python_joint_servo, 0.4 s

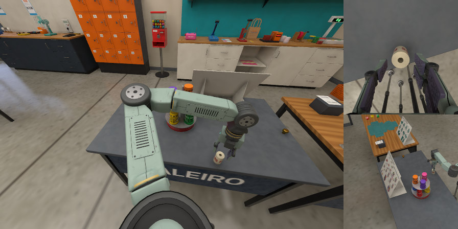R joints -18 103 87 125 78 84 -74, 496 -281 850, 0 0 -100, -55 -83 0, 54. Torso joints 621. Base. Camera 238 -9 1356, 73 -8 -68, -11 -99 0
arm.servo_j([-0.308, 1.804, 1.527, 2.187, 1.356, 1.469, -1.286])
arm.gripper.move(0.054)
torso.move(0.621)
base.move(0.000, 0.000, 0.000)

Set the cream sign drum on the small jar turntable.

arm.servo_j([-0.300, 1.776, 1.587, 2.191, 1.406, 1.437, -1.298])
arm.gripper.move(0.014)
